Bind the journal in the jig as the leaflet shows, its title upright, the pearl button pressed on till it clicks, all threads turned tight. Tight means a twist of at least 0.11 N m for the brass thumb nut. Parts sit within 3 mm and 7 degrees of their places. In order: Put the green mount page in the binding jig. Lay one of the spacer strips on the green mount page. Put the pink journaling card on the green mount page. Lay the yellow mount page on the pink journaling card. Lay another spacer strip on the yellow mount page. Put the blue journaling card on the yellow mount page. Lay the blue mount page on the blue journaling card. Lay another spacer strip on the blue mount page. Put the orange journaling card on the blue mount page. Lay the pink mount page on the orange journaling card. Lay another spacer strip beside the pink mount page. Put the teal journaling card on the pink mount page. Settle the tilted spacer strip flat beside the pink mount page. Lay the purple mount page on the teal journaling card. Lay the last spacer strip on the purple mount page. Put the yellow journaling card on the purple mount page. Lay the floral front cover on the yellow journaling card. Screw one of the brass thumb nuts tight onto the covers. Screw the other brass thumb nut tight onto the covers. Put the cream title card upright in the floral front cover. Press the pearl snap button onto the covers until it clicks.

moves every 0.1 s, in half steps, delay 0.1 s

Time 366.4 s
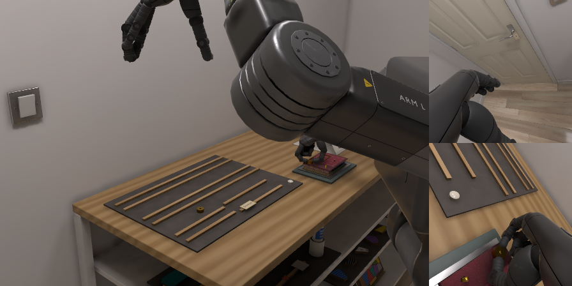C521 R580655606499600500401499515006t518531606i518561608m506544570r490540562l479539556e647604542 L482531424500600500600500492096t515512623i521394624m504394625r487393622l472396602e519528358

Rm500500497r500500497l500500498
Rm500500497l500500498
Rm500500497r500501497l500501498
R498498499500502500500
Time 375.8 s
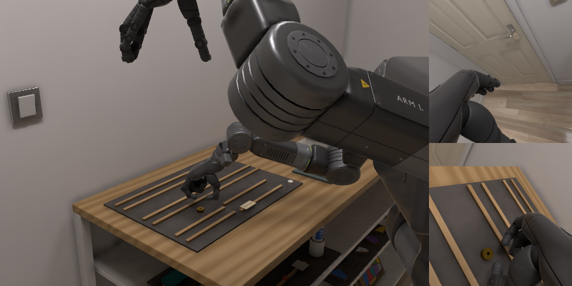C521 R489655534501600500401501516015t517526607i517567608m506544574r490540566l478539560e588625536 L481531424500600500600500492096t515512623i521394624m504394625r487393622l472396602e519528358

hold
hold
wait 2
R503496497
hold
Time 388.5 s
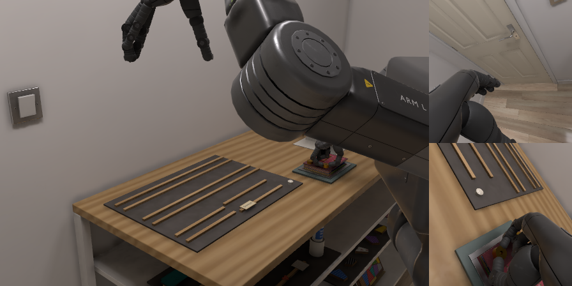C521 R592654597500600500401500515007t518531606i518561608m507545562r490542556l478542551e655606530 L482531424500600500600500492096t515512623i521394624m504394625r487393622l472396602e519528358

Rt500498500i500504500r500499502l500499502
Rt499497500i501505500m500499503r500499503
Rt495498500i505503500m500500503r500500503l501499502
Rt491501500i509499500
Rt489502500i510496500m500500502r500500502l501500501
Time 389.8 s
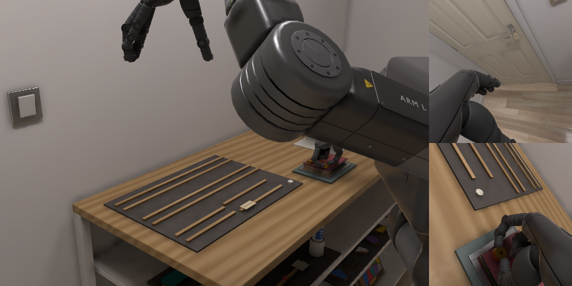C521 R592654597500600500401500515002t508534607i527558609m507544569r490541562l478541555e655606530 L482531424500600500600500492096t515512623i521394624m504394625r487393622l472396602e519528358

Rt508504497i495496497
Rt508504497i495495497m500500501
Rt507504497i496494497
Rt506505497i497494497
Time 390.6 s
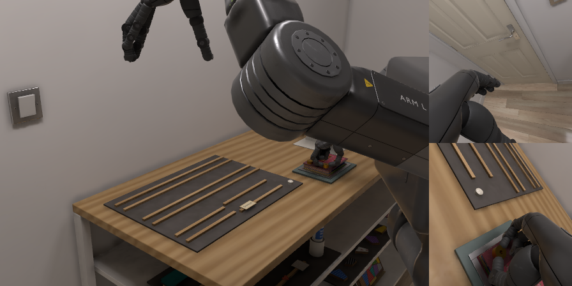C521 R592654597500600500401500515007t518531607i518562608m507544570r490541562l478541556e655606530 L482531424500600500600500492096t515512623i521394624m504394625r487393622l472396602e519528358

Rt498498500i503503500
Rt492500500i508500500
Rt488502500i511497500
Rt488503500i509496500
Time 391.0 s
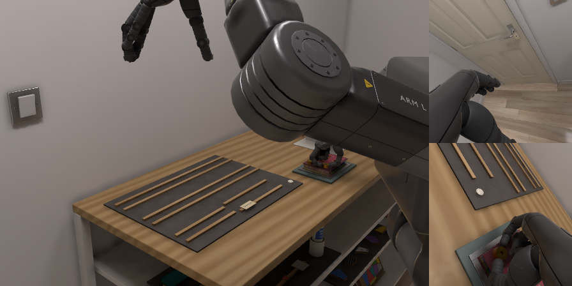C521 R592654597500600500401500515010t511529607i526565608m507544570r490541562l478541556e655606530 L482531424500600500600500492096t515512623i521394624m504394625r487393622l472396602e519528358

Rt495504500i504495500
Rt501506499i499493499
Rt505508498i495492498
Rt506506499
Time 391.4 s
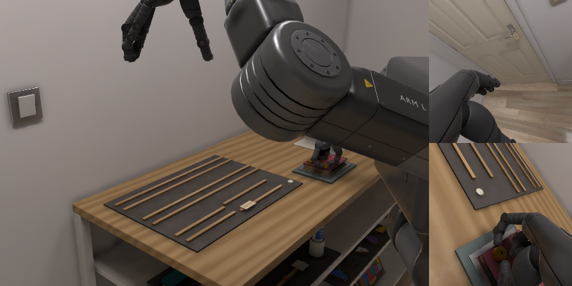C521 R592654597500600500401500515001t507535606i528558608m507544570r490541562l478541556e655606530 L482531424500600500600500492096t515512623i521394624m504394625r487393622l472396602e519528358

hold
Ri496496497
Rt506504497
Rt507504497i495496497
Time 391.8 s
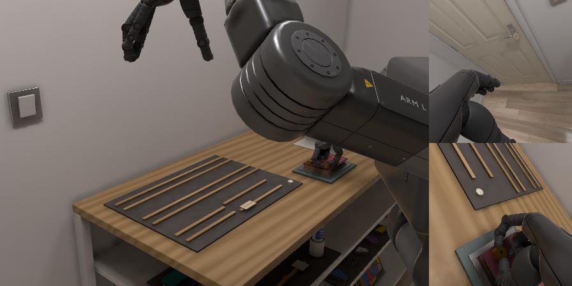C521 R592654597500600500401500515002t509534607i526559609m507544570r490541562l478541556e655606530 L482531424500600500600500492096t515512623i521394624m504394625r487393622l472396602e519528358

Rt508504497i495495497
Rt508504497i495495497
Rt507504497i496494497
hold
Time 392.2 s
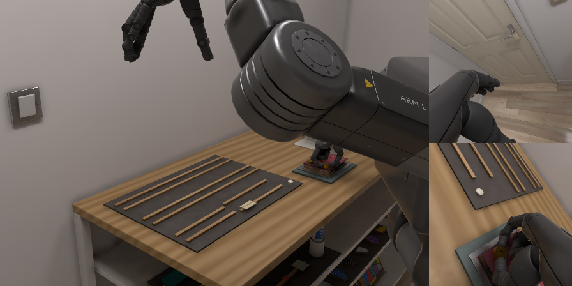C521 R592654597500600500401500515006t516532607i519562609m507544570r490541562l478541556e655606530 L482531424500600500600500492096t515512623i521394624m504394625r487393622l472396602e519528358

Rt502499499i498499499
Rt502498499i499502500
Rt502497499i500504500
Rt500498499i501503499
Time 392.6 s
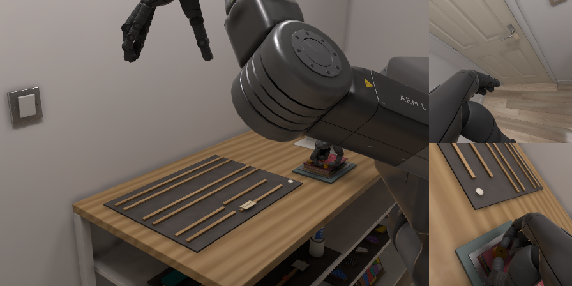C521 R592654597500600500401500515009t519530607i518563609m507544570r490541562l478541556e655606530 L482531424500600500600500492096t515512623i521394624m504394625r487393622l472396602e519528358

Rt494499500i506502500
Rt489501500i510498500
Rt488503500i511496500
Rt492504500i506495500
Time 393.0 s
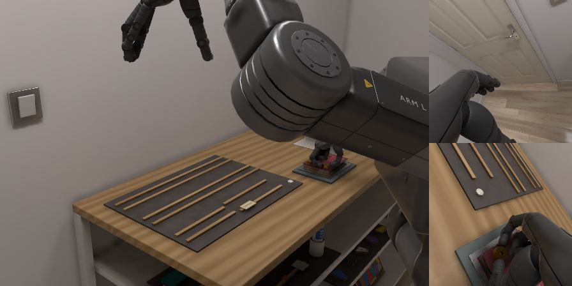C521 R592654597500600500401500515010t511529606i526565608m507544570r490541562l478541556e655606530 L482531424500600500600500492096t515512623i521394624m504394625r487393622l472396602e519528358

Rt498505500i500494499
Rt503507499i496493498
Rt505508498i495492497
Rt505505499i496495498
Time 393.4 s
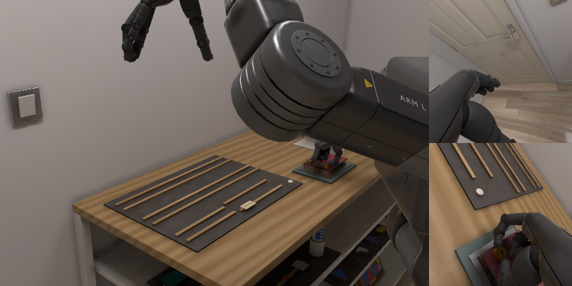C521 R592654597500600500401500515001t507535606i528558608m507544570r490541562l478541556e655606530 L482531424500600500600500492096t515512623i521394624m504394625r487393622l472396602e519528358

Rt506504499
Rt506504498i496496497
Rt507504497i496496497
Rt507504497i495496497
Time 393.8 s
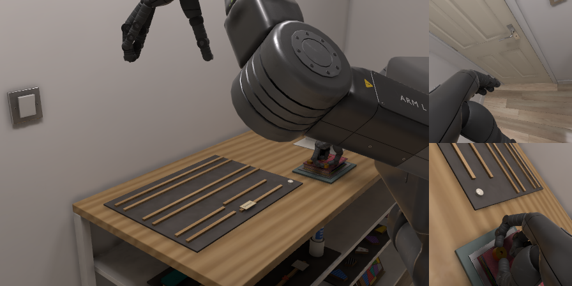C521 R592654597500600500401500515003t510534607i526560609m507544570r490541562l478541556e655606530 L482531424500600500600500492096t515512623i521394624m504394625r487393622l472396602e519528358

Rt508504497i495495497
Rt507504497i495494497
Rt506505497
Rt505505497
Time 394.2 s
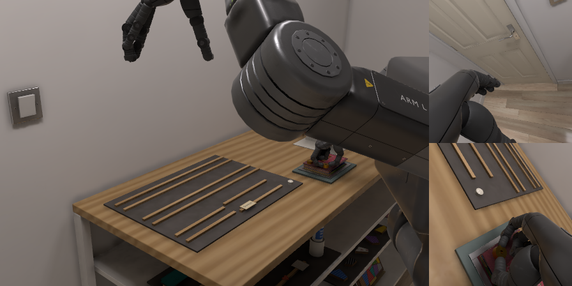C521 R592654597500600500401500515006t516532607i519562609m507544570r490541562l478541556e655606530 L482531424500600500600500492096t515512623i521394624m504394625r487393622l472396602e519528358

Rt503499499i500501499
Rt502497499i500504500
hold
Rt496498500i504502500
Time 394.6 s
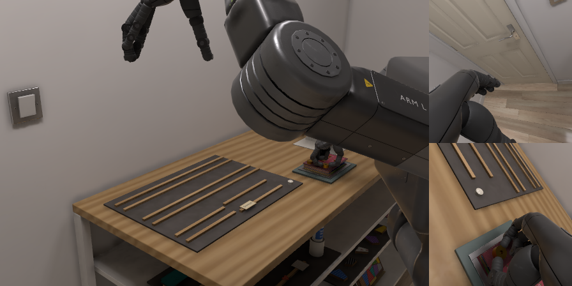C521 R592654597500600500401500515010t519530606i518564608m507544570r490541562l478541556e655606530 L482531424500600500600500492096t515512623i521394624m504394625r487393622l472396602e519528358

Rt490500500i508499500
Rt487502500i511497500
Rt490504500i508496500
Rt496505500i503495499
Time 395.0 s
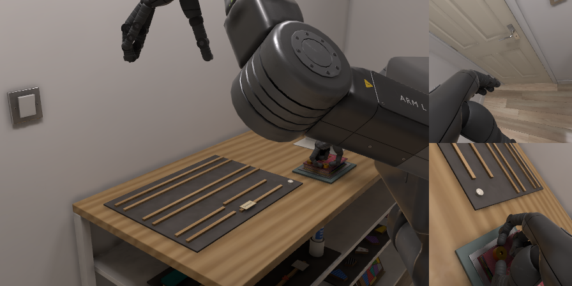C521 R592654597500600500401500515009t508530606i528564608m507544570r490541562l478541556e655606530 L482531424500600500600500492096t515512623i521394624m504394625r487393622l472396602e519528358

Rt502507499i498493498
Rt505508499i495492498
Rt506505499
hold
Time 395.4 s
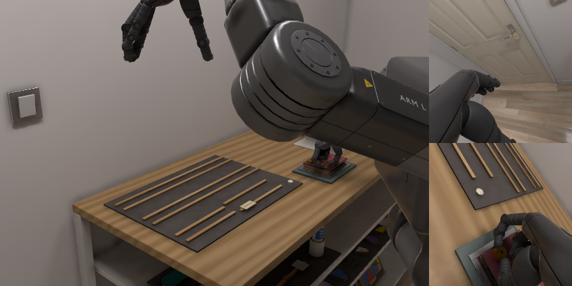C521 R592654597500600500401500515001t507535607i528558608m507544570r490541562l478541556e655606530 L482531424500600500600500492096t515512623i521394624m504394625r487393622l472396602e519528358

Rt506504498i496495497
Rt506504497i495496497
Rt507504497i495496497
Rt507504497i495495497
